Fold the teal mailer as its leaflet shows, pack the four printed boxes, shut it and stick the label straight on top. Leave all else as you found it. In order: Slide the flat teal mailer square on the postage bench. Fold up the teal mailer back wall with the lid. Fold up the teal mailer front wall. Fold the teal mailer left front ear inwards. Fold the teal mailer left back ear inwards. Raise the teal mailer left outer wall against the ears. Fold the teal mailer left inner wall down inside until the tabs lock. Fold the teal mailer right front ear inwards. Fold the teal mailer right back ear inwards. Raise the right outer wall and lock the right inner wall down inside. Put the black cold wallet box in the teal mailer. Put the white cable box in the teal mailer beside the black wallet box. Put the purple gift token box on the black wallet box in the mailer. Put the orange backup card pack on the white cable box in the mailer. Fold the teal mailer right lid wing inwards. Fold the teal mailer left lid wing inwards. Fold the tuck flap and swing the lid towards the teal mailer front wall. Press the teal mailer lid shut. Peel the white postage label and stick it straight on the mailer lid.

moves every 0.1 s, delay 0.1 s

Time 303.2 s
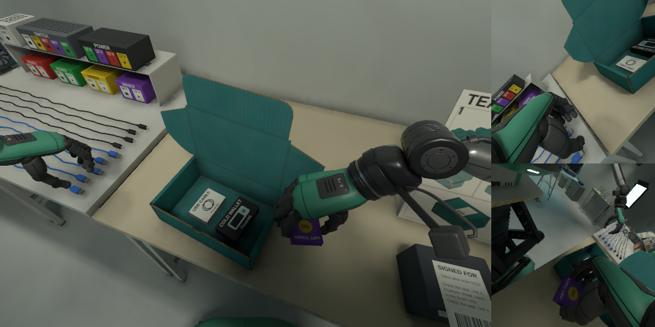C550 R520597290499600500400499505051t515512624i521577625m504577625r488576622l473574609e619549254 L407597318504600506444508418035t515478624i521428625m504428625r487427621l472426609e372519220 E500542

R458502523501520500500e476517538
R460502523501520501500e472514536
R460502523501520501500
R459502524501521500500
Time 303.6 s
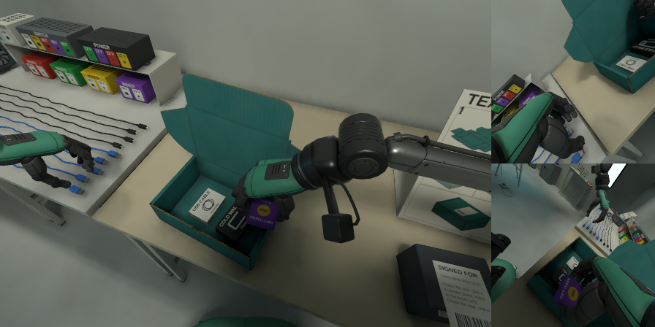C550 R502598299498600500405498532051t515512624i521577625m504577625r488576622l473574609e607556271 L407596318504600506444508418035t515478624i521428625m504428625r487427621l472426609e372519220 E500542

R468501519501516500500
R485500509501508501500
R498500503
R502500500t501513499i500493499
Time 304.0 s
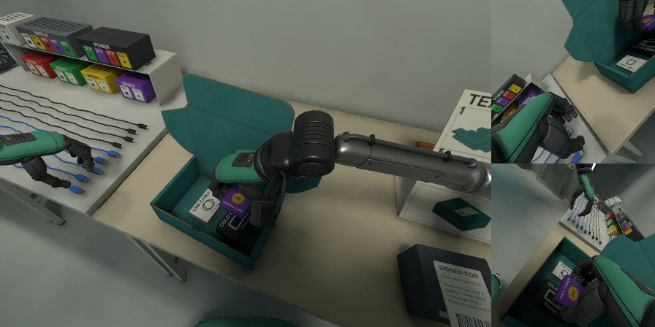C550 R493598304498600501411498546051t515512624i521577625m504577625r488576622l473574609e599559277 L407596318504600506444508418035t515478624i521428625m504428625r487427621l472426609e372519220 E500542

hold
hold
hold
R500501500
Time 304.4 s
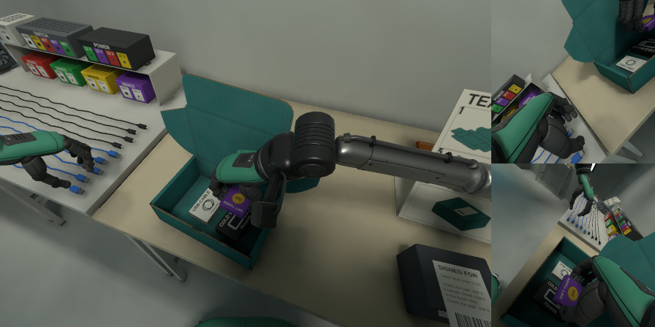C550 R494598304498600501411498546051t515512625i521577625m504577625r488576622l473574609e599559277 L407596318504600506444508418035t515478624i521428625m504428625r487427621l472426609e372519220 E500542

hold
R501500500
hold
hold
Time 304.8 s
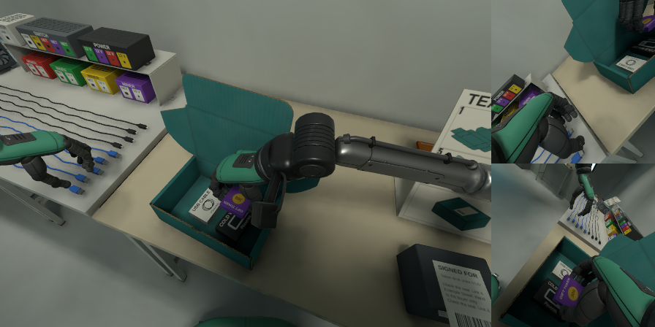C550 R494598304498600501411498546051t515512625i521577625m504577625r488576622l473574609e599559277 L407596318504600506444508418035t515478624i521428625m504428625r487427621l472426609e372519220 E500542

R500516500
R501533500
R501538500
R500532500
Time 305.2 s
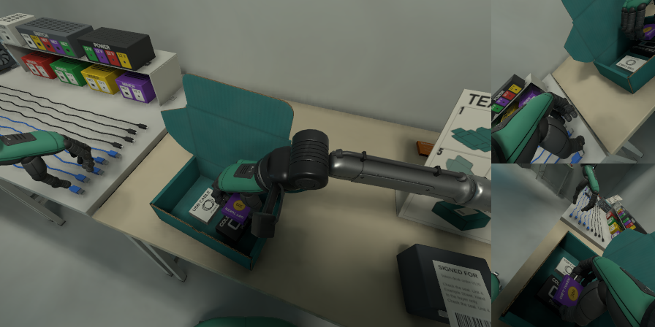C550 R494609304498600501411498546051t515512625i521577625m504577625r488576622l473574609e599564274 L407596318504600506444508418035t515478624i521428625m504428625r487427621l472426609e372519220 E500542

R500519500
hold
R500500500
hold
hold
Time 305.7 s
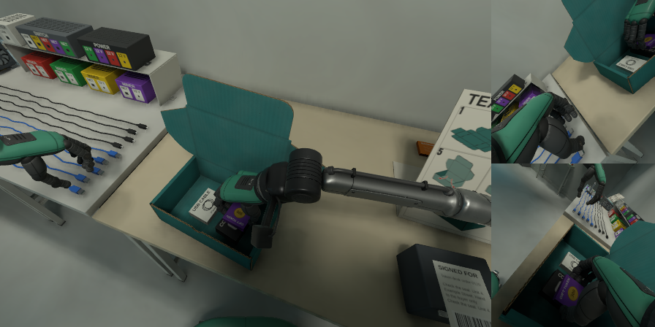C550 R494614304498600501411498546051t515512625i521577625m504577625r488576622l473574609e599566273 L407596318504600506444508418035t515478624i521428625m504428625r487427621l472426609e372519220 E500542

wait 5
R500501500
R500503500
R500504499
R500504499
R500500500
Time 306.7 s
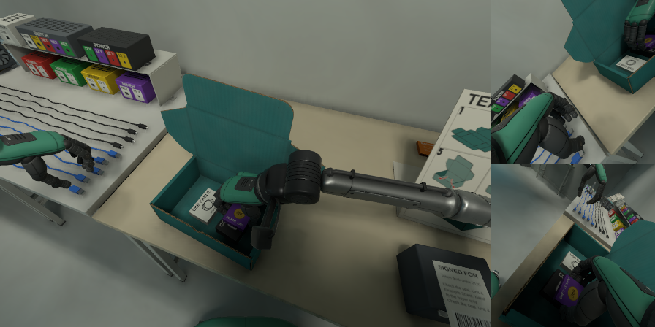C550 R494615304498600501411498546051t515512625i521577625m504577625r488576621l473574609e599566273 L407596318504600506444508418035t515478624i521428625m504428625r487427621l472426609e372519220 E500542

R500499500
hold
hold
hold
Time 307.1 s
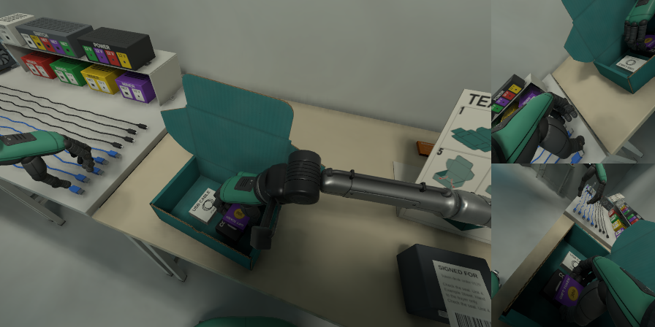C550 R494615304498600501411498546051t515512625i521577625m504577625r488576621l473574609e599566273 L407596318504600506444508418035t515478624i521428625m504428625r487427621l472426609e372519220 E500542

hold
Rt501512499i500494500m501497499r499498500 Lt500501500i500499500m500499500r500499500l500499500
Rt501506500i500497500m500498500r500499500 Lt500507500i500493500m500493500r500493500l500493500
Rt500499500i500500499m499500500r501500500 Lt500512500i500488500m500488500r500488500l500488500
Ri500501500m500501500r501501500l500501500 Lt500516500i500484500m500484500r500484500l501487500
Rt500499500i500502500m500502500r500502500l500502500 Lt500518500i500483500m500483500r500484500l501487498
Rt500498500i500502500m500503500r500503500l500503500 Lt500518500i500483500m500483500r500484500l500488496
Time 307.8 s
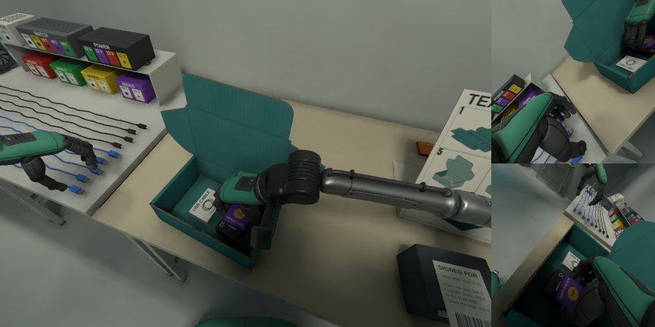C550 R494615304498600501411498546054t515510625i521579625m504578625r488577622l473575609e599566273 L407596318504600506444508418064t515492624i521413625m504413625r487412621l473411609e372519220 E500542

Rt500497500i500503500m500504500r500504500l500504500 Lt500517499i500487500m500483500r500486500l499487494
Rt500494500i500508500m500508500r500510500l500513500 Ll499490495
Rt500497500m500507500 Li500495499r500494500
Rr499506500 Lm500499500
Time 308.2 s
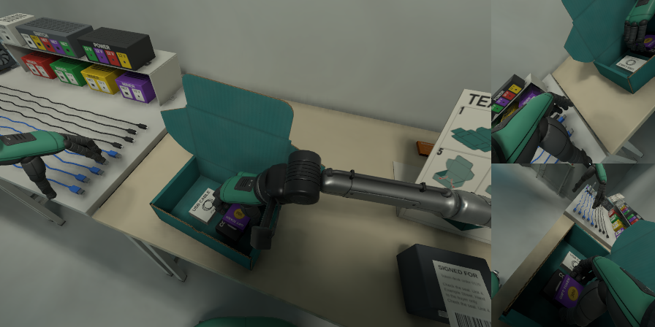C550 R494615304498600501411498546065t515505625i521585625m504585625r488585622l473586610e599566273 L407596318504600506444508418096t515511623i521397625m504394625r487396622l472398603e372519220 E500542

Rl500502499 Lr500498500
hold
hold
hold
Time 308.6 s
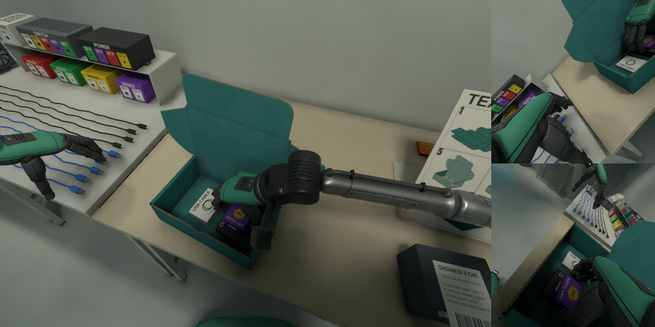C550 R494615304498600501411498546067t515505625i521587625m504587625r487588622l473587610e599566273 L407596318504600506444508418096t515512623i521395625m504394625r487393622l472397603e372519220 E500542

hold
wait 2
R500491500 L490490497500498500500
R500478499 L475475491499496500500
R500465499 L464464487499494500500
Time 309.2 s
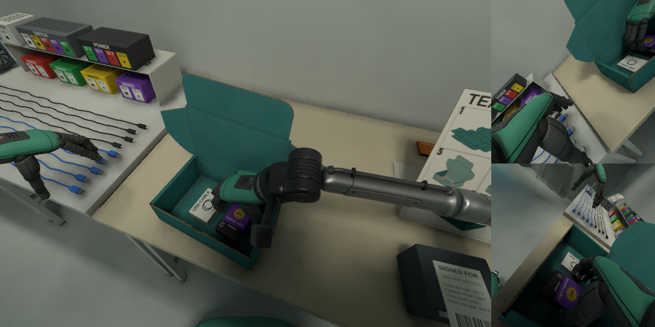C550 R494611304498600501411498546067t515505625i521588625m504587625r487588622l473587610e599565273 L402592316504600506446507416096t515512623i521395625m504394625r487393622l472397603e373516216 E500542

R501458499 L462461486499494501500
R510464493500496499500 L462462487499494501500
R525478485499488499500 L462463488498493500500
R536488479499483500500 L462462488498493500500
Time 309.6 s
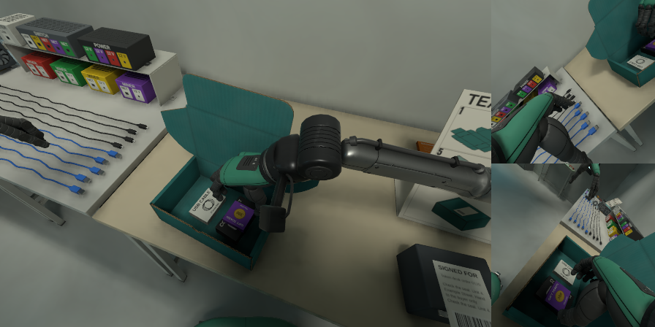C550 R499597301499600501408498539068t515505625i521588625m504587625r487588622l473587610e604558273 L386576311503600505454506411096t515512623i521395625m504394625r487393622l472397603e377509206 E500542

R539490477500482501500 L462461487499494501500
R539491476500482500500 L462461487499494501500
R538491477499482500500 L462462487498494500500e506492493
R538491477499482500500 L461463487498493500500e505491497
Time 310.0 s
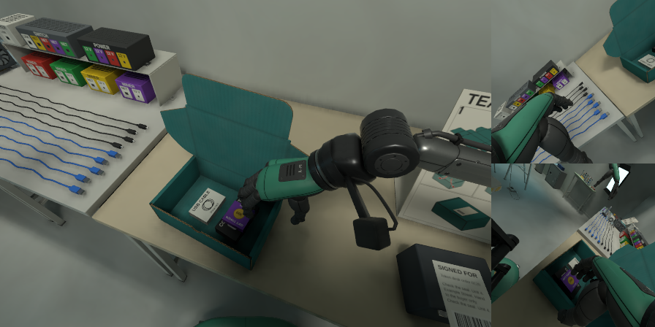C550 R515593292498600501401498514068t515505625i521588625m504587625r487588622l473587610e617550258 L369559305502600504463504407096t515512623i521395625m504394625r487393622l472397603e379506202 E500542

R538491477499482500500 L462463488498493501500
R529493483499486500500 L462462488499494501500
R513497492 L462463488499494501500
L462463488499493501500
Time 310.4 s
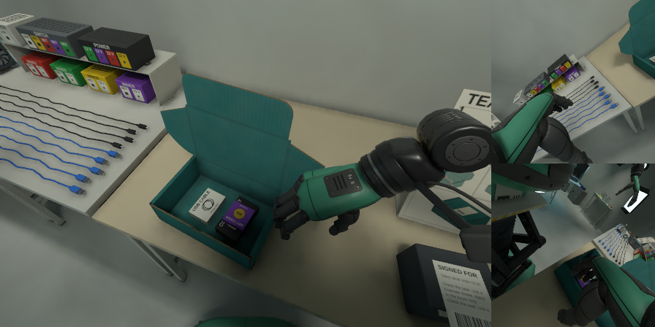C550 R526590285497600500400497495068t515505625i521588625m504587625r487588622l473587610e623544247 L353543300501600502472502404096t515512623i521395625m504394625r487393622l472397603e380505202 E500542

L462463488498493500500e500492513
L462462488498494500500e500491517
R501500500 L463462488499494501500e498492522
L472472491499495501500e499494518
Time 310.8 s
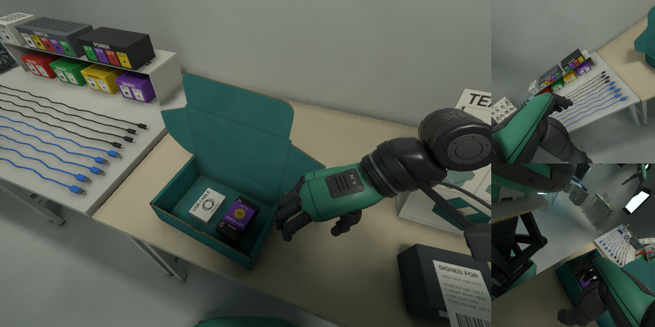C550 R526590284498600500400498495068t515505625i521588625m504587625r487588622l473587610e623544247 L337527294501600500481500402096t515512623i521395625m504394625r487393622l472397603e379501209 E500542

L487488496
hold
hold
hold
hold
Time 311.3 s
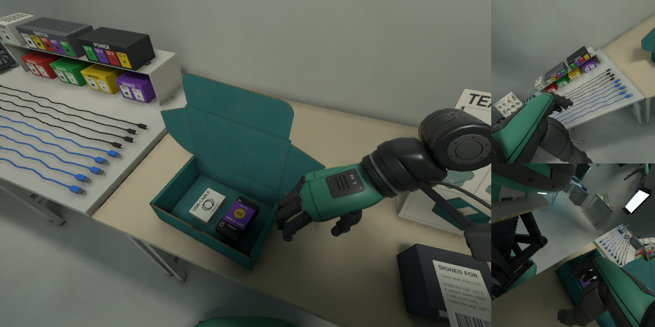C550 R526590285498600500400498495068t515505625i521588625m504587625r487588622l473587610e623544247 L333524293500600500483500401096t515512623i521395625m504394625r487393622l472397603e379501211 E500542

hold
L500499500
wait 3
B500500498
B500499491
B500498482
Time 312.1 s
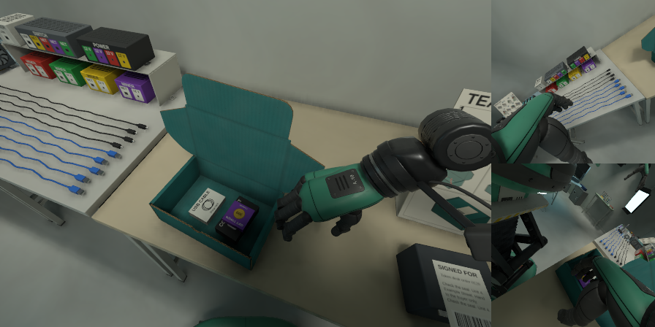C550 R526590285498600500400498495068t515505625i521588625m504587625r487588622l473587610e623544247 L333524293500600500483500401096t515512623i521395625m504394625r487393622l472397603e380501212 E500542

B499497473
L502499501 B499497465
B499496457
B499495449
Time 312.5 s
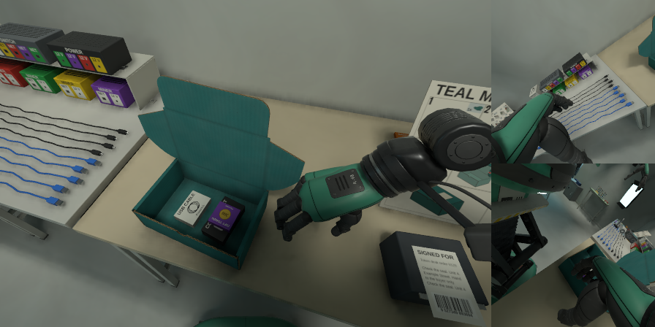C550 R526590285498600500400498495068t515505625i521588625m504587625r487588622l473587610e623544247 L333524293500600500483500401096t515512623i521395625m504394625r487393622l472397603e379501212 E500542

B499494442
B499493436
B499493431
B499493426
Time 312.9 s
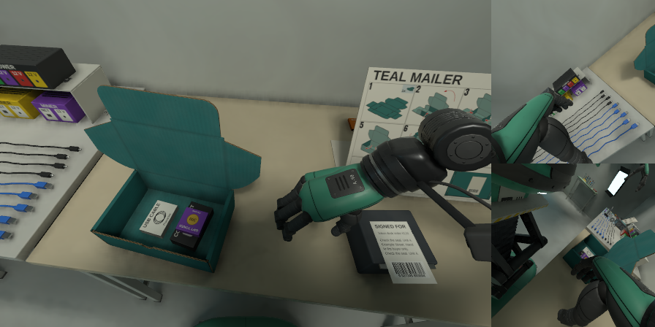C550 R526590284498600500400498495068t515505625i521588625m504587625r487588622l473587610e623544247 L333524293500600500483500401096t515512623i521395625m504394625r487393622l472397603e379501211 E500542

B498492422
B498492419
B498492417
B498492417
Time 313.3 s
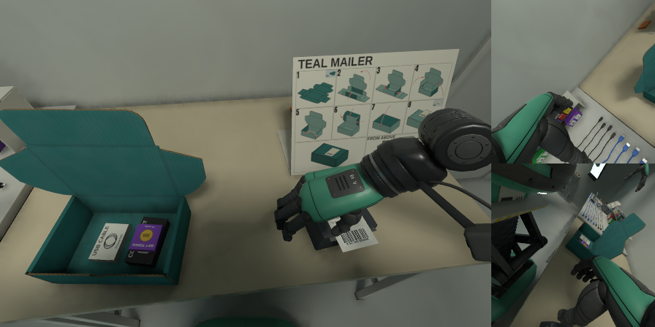C550 R526590285498600500400498495068t515505625i521588625m504587625r487588622l473587610e623544247 L333524293500600499483500401096t515512623i521395625m504394625r487393622l472397603e379501212 E500542

B498491417
B499492418
B499492419
B498492423
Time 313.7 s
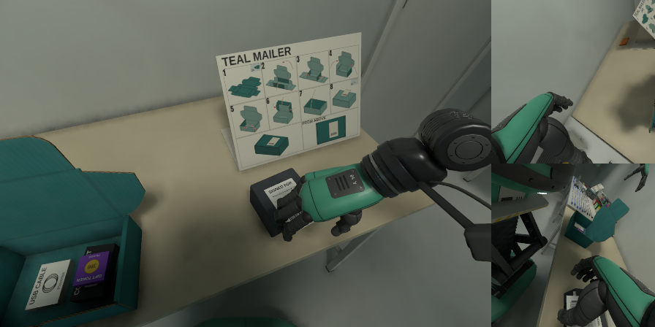C550 R526590284498600500400498495068t515505625i521588625m504587625r487588622l473587610e623544247 L333523293500600499483499401096t515512623i521395625m504394625r487393622l472397603e379500212 E500542

B498493427
B499494432
B499494437
B499494444
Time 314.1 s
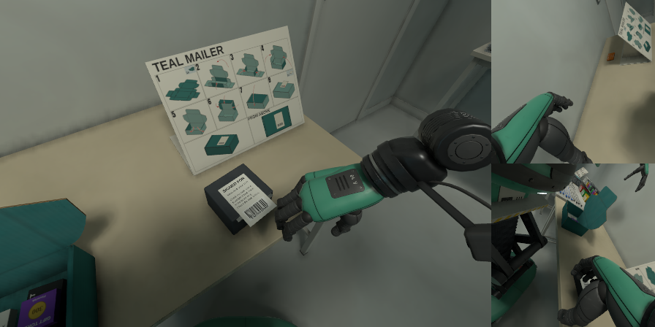C550 R526590285498600500400498495068t515505625i521588625m504587625r487588622l473587610e623544247 L333524293500600499483499401096t515512623i521395625m504394625r487393622l472397603e379500212 E500542

B499495451
B499496459
B499497467
B500497475
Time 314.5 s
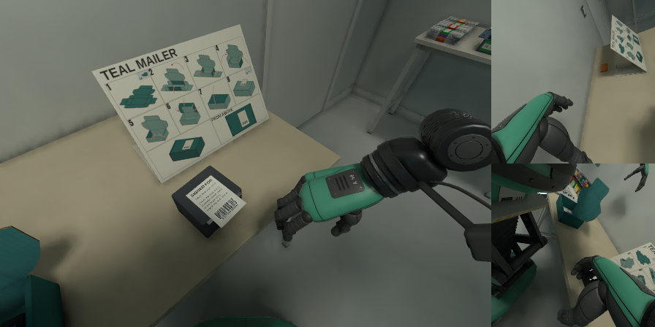C550 R526590284498600500400498495068t515505625i521588625m504587625r487588622l473587610e623544247 L333523293500600499483499401096t515512623i521395625m504394625r487393622l472397603e379500212 E500542

B500498484
B500499493
B501500493
B503500482
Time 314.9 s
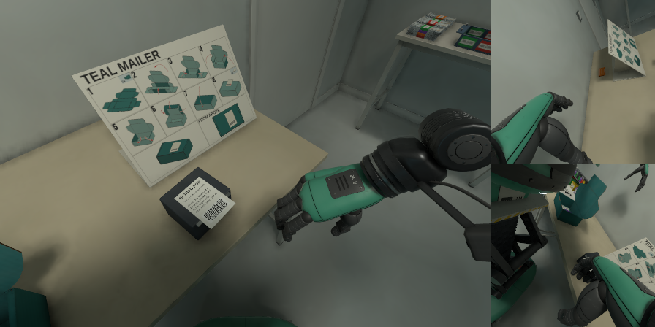C550 R526590285498600500400498495068t515505625i521588625m504587625r487588622l473587610e623544247 L333523293500600500483500401096t515512623i521395625m504394625r487393622l472397603e379501212 E500542

B505500467
B508500454
B510500443
B511500435
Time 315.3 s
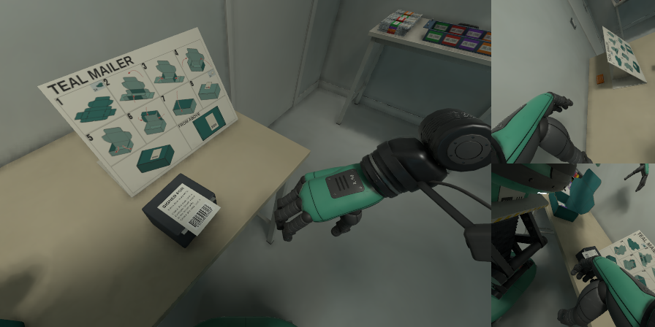C550 R526590285498600500400498495068t515505625i521588625m504587625r487588622l473587610e623544247 L333524293500600500483500401096t515512623i521395625m504394625r487393622l472397603e379501212 E500542

B511500429
B512500425
B512500424
B512500427
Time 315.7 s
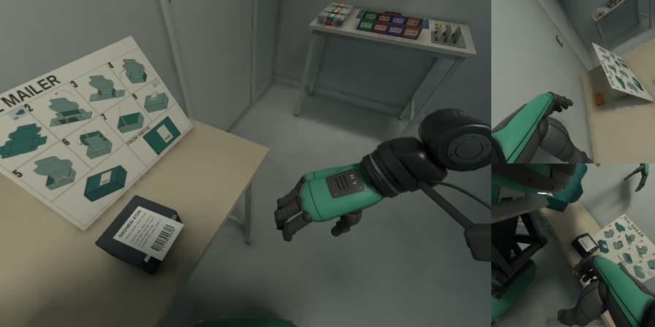C550 R526590285498600500400498495068t515505625i521588625m504587625r487588622l473587610e623544247 L333524293500600500483500401096t515512623i521395625m504394625r487393622l472397603e379501212 E500542

B511500433
B510500442
B508500453
B506500465
